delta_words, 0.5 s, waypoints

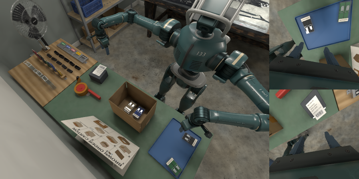R -243 693 780, 0 100 0, -58 0 82, 71. L 281 786 216, 0 100 0, -94 0 -34, 70. Base. Camera 1830, -3 85 52, 100 3 0

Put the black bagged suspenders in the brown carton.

R right 0 tipaway 0 L right 56 down 100 near 34 ccw 32 open 3 B500500500
